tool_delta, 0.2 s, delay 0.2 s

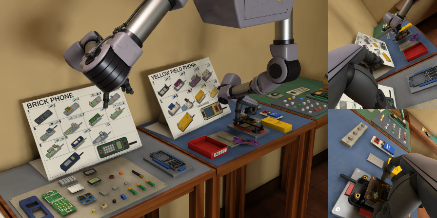R 349 720 1695, 1 100 0, 85 0 53, 27, tips 15 18 109, 23 75 110, 5 45 64, -12 42 57, -28 39 52. L -176 474 1341, 14 98 11, -64 17 -75, 96, tips 15 12 123, 26 -105 124, 5 -106 125, -16 -106 122, -40 -102 103. Base. Camera 767, -1 36 93, 100 3 0

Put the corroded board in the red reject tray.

R500500500500500500485t501505499i500495499m500500500r500500500l500500500 L500500500t500500500m500500500 B500515500
